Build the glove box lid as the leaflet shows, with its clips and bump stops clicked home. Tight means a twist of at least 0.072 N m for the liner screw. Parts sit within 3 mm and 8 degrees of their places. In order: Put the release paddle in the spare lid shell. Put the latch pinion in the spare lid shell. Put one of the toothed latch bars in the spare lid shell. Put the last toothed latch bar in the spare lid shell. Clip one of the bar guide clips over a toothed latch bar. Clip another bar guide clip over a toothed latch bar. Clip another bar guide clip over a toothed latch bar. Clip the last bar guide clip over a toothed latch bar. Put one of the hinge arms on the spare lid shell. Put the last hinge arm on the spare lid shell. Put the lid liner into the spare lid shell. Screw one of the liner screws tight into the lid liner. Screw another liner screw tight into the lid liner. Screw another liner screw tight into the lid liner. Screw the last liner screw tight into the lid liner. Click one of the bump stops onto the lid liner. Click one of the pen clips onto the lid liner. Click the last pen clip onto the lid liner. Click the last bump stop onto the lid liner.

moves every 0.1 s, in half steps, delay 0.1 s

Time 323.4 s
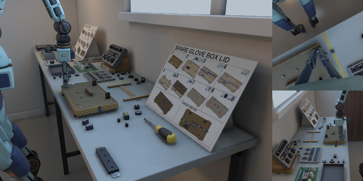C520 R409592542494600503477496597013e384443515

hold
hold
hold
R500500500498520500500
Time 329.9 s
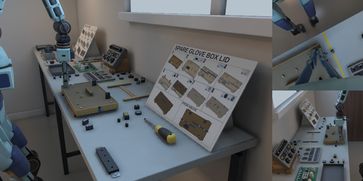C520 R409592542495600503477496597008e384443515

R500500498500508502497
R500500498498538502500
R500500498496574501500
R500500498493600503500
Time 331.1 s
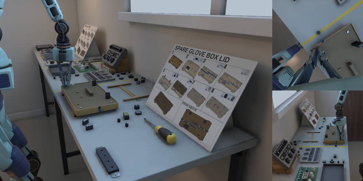C520 R409592542495600503599506489008e376443527

R500500500493618505500
R500500498493618505500e482506534
R500500498493618503500
R500502498491614503500
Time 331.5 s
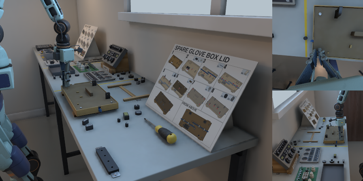C520 R409592542494600503553506415008e372444534

R500502498491614505500
R500502498493616505500
R500502498493616503500e478512537
R500502498491616503500
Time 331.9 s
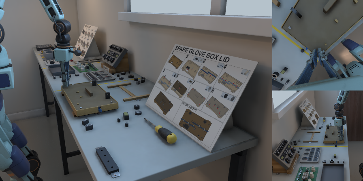C520 R409592542494600504469502405008e368446541

R500502500491616505500
R500502498493616505500
R500502498491614503500e475520543
R500502498491614503500
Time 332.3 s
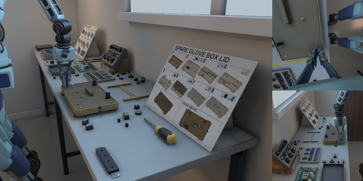C520 R409592542494600504407496465008e363450549

R500502498491614503500
R500502498493606503500e475528543
R500500498493590503505
R502500498496552501500
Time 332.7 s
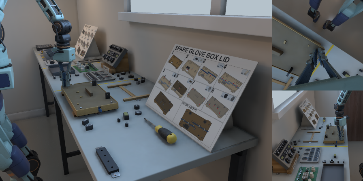C520 R409592542495600503411494544008e358455557

R502498498498512502500
R498498500502464500500
R498498502505424497500
R500498500505402497500
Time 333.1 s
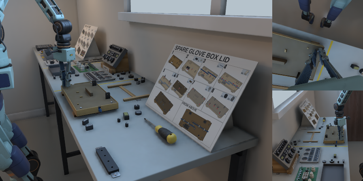C520 R409592542494600503409493540013e360453555

R500500500505388497500
R500500500507384497500e520480463
R500498500507384497500
R500500500507384497500
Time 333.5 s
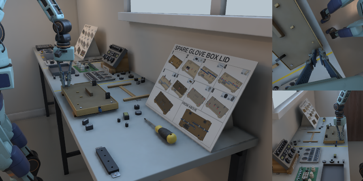C520 R409591542494600503409496459013e364448546

R500500500507384497500
R500500500507382497500
R498500500507384497500
R500500500509386497500e519490471
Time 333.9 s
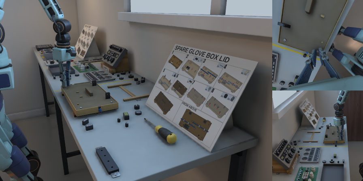C520 R409591542495600502475501403013e369445538

R500498500507384497500
R500498500507382497500
R500500500507384497500
R500500500507384497500
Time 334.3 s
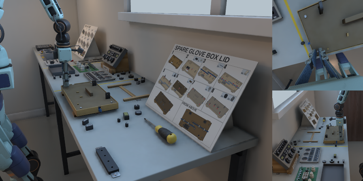C520 R409591542494600503559506419013e373443532

R500500500507384497500
R500500500507386497500
R500500500507384497500
R500500500507386497500e514498478
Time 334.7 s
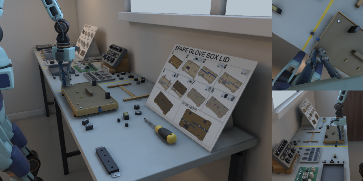C520 R409591542494600502600506494013e377443526

R500500500507384497500
R500500500507384497500
R500500500509384497500
R500500500509384497500
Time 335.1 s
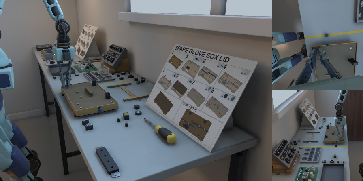C520 R409591542494600502568502574013e380442520

R500500500507386497500e511500480
R500502500507396497500
R500504500507410497500
R500502498504446499500
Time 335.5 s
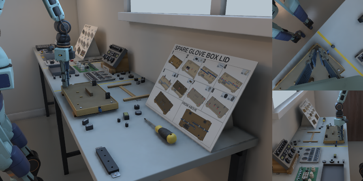C520 R409592542494600503492497600013e384443515

hold
hold
hold
R500502500500500500495
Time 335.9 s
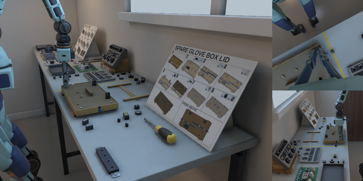C520 R409592542494600503477496597013e384443515

hold
hold
hold
R500500498498508500500
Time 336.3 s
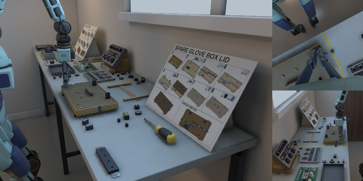C520 R409592542494600503476496597008e384443515

R500500500498540500497
R500500500496574501500
R500500500493598503500
R500500498493612505500
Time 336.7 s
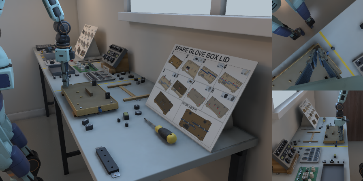C520 R409592542494600503515498599008e382443518

R500500498493616503500
R500500500491614503500
R500500500491616505500
R500500500493616505500
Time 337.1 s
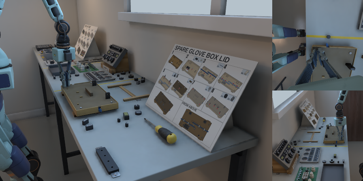C520 R409592542494600503585503552008e379443523

R500500498493616503500e483502530
R500500498493614503500
R500500500493616505500
R500500500491616505500
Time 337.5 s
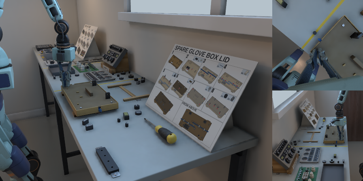C520 R409592542494600504594506466008e376443529

R500500500491614505500
R500500498493616503500e479506533
R500500498493616503500
R500500500491618503500
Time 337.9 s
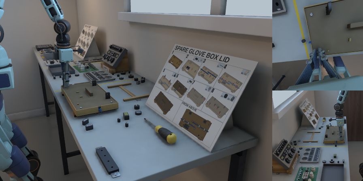C520 R409592542494600503534505406008e371444535

R500500500491618505500
R500500498493614503500
R500500498493614503500
R500500498493618503500e475516541
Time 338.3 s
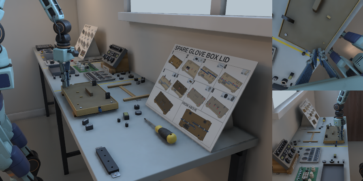C520 R409592542494600503448500414008e367447542

R500500500493616503500
R500502500491614505500
R500502500491614505500
R500502500491614503500
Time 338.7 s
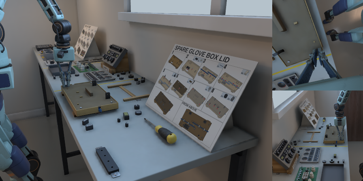C520 R409592542494600503401494485008e362451551

R500502498493606503500e476526539
R500500498495590503505
R500500500496554501500
R500498500498514500500
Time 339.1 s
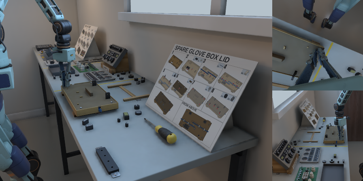C520 R409592542494600503417493555013e358455557

R500498500500464498500
R500498500504424499500
R500500498507400497500
R500500500507388497500e522478465
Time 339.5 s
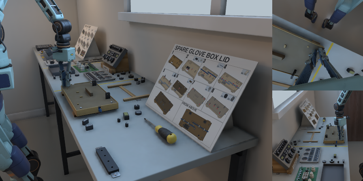C520 R409591542494600503403494523013e361451552

R498498500507384497500
R500500502507382497500
R500500500507384495500
R500500500507384495500
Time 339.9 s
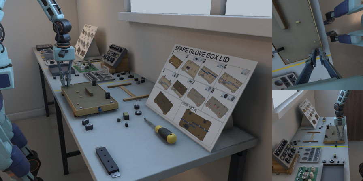C520 R409592542494600503420497440013e366447544

R500498500507384497500
R500500500507384497500e519490473
R500500500507384497500
R498500500507384497500
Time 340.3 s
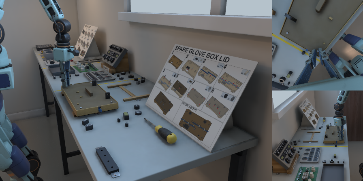C520 R409592542494600503496503400013e370445537

R500498500507384497500
R500500498507382497500
R502500500507382497500
R500500500507384497500
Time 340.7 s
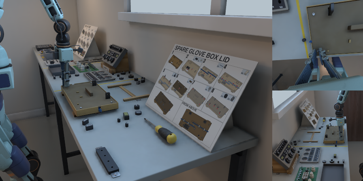C520 R409591542494600503575506434013e374443530

R500500500507384497500
R500500500507386497500e512498478
R500500500507384495500
R500500500509384497500
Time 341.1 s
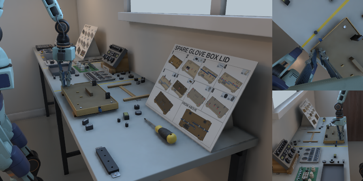C520 R409592542494600502599505516013e377443524

R500500500507384497500
R500500500507386497500
R498500500507384497500e513498480
R500500500507384497500
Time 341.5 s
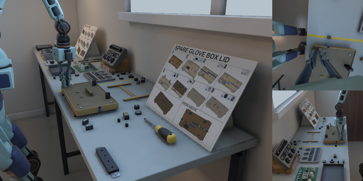C520 R409591542494600502550501586013e381442519

R500502500507394497500
R500504500507410497500
R500502500504448499500
R500500500502482500500
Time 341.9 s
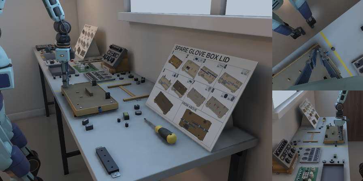C520 R409592542494600503480496598013e384443515

R500500500500498500500
hold
hold
R500500500500500500495
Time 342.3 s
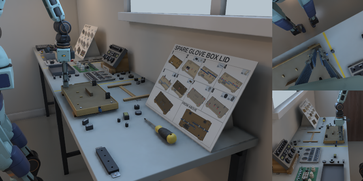C520 R409592542494600503477496597013e384443515

hold
hold
hold
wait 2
R500500500500506500497
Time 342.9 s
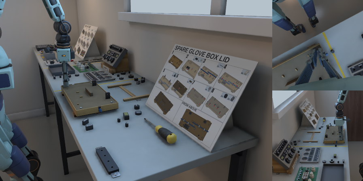C520 R409592542494600503477496597008e384443515

R500500500498538502500
R498500500496572501500
R500500500493594503500
R500500500493604503500
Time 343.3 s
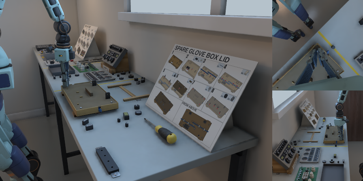C520 R409592542494600503523498597000e382442517

R500504500493610503507e485500532
R500504500493612503500
R500504500493610505500
R500504498493612505500
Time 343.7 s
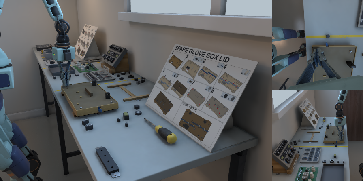C520 R409591542494600503588504548003e379442523

R500504498493612503500
R498504498493612503500
R498504500493610505500e482506534
R498504500493590505500
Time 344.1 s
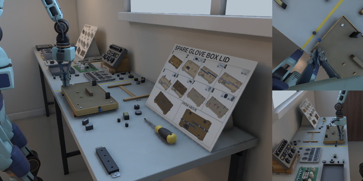C520 R409591542494600503594506466004e375443528

R498504500496544501500
hold
hold
R500500500500500500500
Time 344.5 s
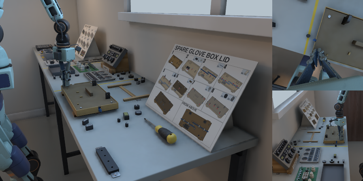C520 R409591542495600503585506448004e374443530

hold
hold
hold
hold
R500500500500498502509
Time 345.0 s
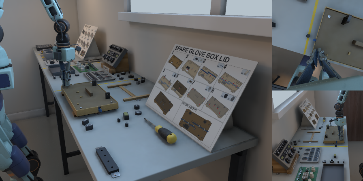C520 R409591542495600503585506447004e374443530

R500498500500504502500
R500500500498532500500
R498502500496562499500
R498502500494584501500
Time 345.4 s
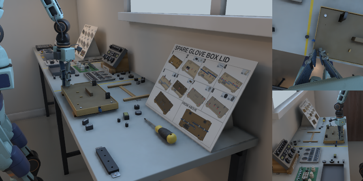C520 R409591542495600503570505429013e373443532

R500500500494594501500
R500500500494596499500
R500500500494596499500e475506530
R500500500496596499500
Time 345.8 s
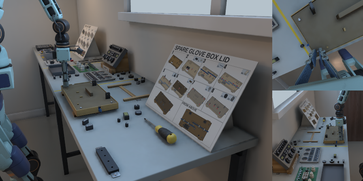C520 R409591542496600501505501400013e368445538

R500500500496598497500
R500500500496598497500
R500500500496596497500e472512536
R500502500498588498500
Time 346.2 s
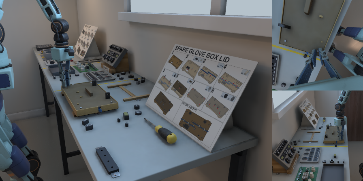C520 R409591542499600500436500423013e363447544

R500502502498574498500
R500504500500546500500
R500506500
hold
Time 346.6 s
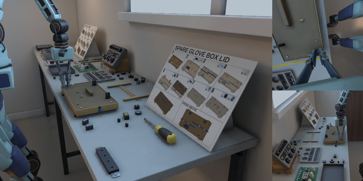C520 R409592543500600500413500451013e361448548

hold
hold
R500500500
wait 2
R500500500500500500494
R500500500500500500494
R500500500500500500494
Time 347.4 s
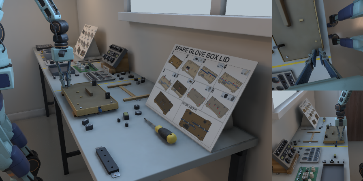C520 R408592543500600500413500450012e361448548

R500500500500500500491
hold
hold
hold
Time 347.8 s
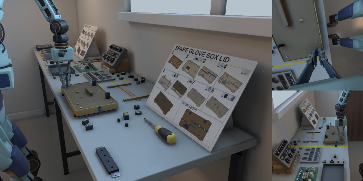C520 R408592542500600500413500450008e361448548

hold
R500500500500504500500
R500500500500512500500
R500502500500516500500
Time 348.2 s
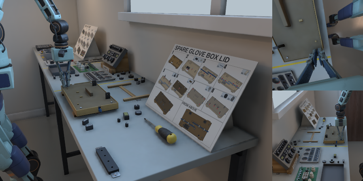C520 R408592542500600500411500454007e361448548

R500502500500518500500
R500502500500518500500
R500502500500518500500
R500502500498518500500e490508515
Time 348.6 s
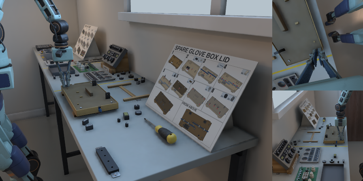C520 R408592542500600500406500467007e360449549

R500502500498518500500
R500502500500518500500
R500502500500518500500
R500502500500514500500
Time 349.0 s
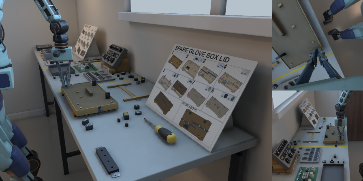C520 R408592543500600500402500480007e359450551

R500502500500508500500
hold
hold
R500500500500498500510
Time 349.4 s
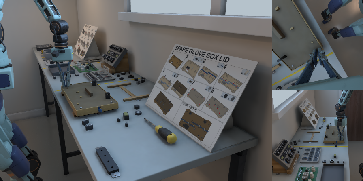C520 R408592542500600500401500484007e358450551

R500496500500494500506
R500496500500464500500
R500498500500430500500
R502498500502408502500
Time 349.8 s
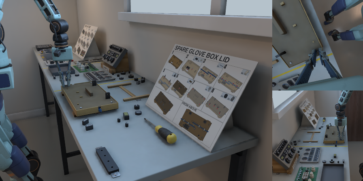C520 R408592542500600500410500457014e360448548

R500498500502398502500e525486470
R500500500502394500500
R500500500504392501500
R502500500504394501500
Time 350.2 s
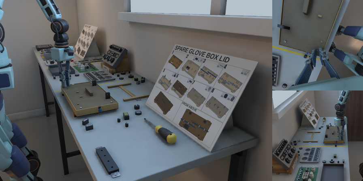C520 R408591542498600501466500406014e366445541

R500500500504392501500
R500500500502392500500e518494475
R500500500504392501500
R500500500504392501500
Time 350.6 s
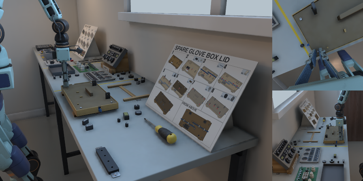C520 R409592543497600501546503411014e371444534

R500500498504394499500
R500500500506394499500e516496476
R500500500506392501500
R500500500506394501500
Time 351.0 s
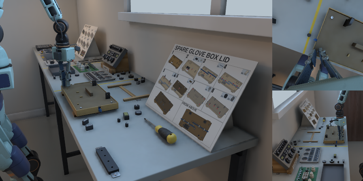C520 R409591542495600502596505473014e375443529

R500500500506396499500
R500502500506402499500
R500504500504418499500
R500504500504452499500
